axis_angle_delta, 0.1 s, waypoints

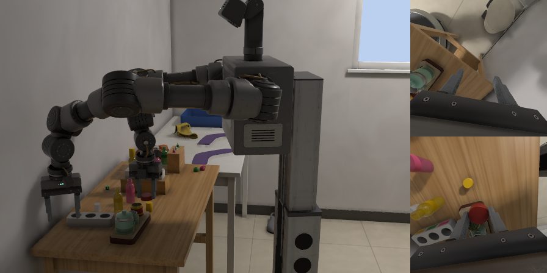R 415 -72 92, 0 0 -100, -96 27 0, 43. L 641 220 151, 0 0 -100, 97 25 0, 68. Camera 309 1539 733, -6 -96 -26, -100 7 0

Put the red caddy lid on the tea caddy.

right position: 3.5 2.9 0.7; rotation: -0.16 -0.84 -0.51 0.4; gripper: 3.2
left position: 0.0 0.0 0.0; rotation: 0.89 0.46 -0.04 0.4
